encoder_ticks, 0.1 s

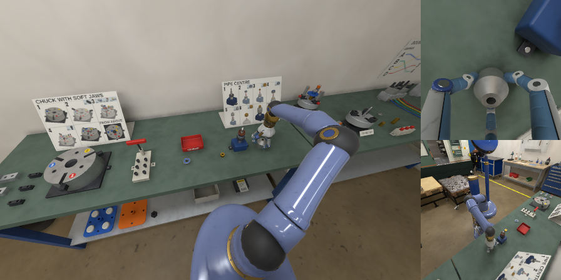R joints 56 56 56 82 -48 68 -1, 557 -220 27, 0 -1 -100, 99 12 0, 52, tips 0 -33 146, 29 18 146, -30 17 146. Torso joints 463. Base. Head -5 47. Camera 20 143 667, 68 -6 -73, -9 -100 0
2690,2681,2690,2979,1498,2821,2041,52,0,-33,146,29,18,146,-30,17,146,463,0,0,2048,1988,2584

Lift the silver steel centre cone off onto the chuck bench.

2689,2682,2688,2981,1497,2817,2042,37,0,-15,140,9,6,138,-10,5,138,463,0,0,2048,1988,2584
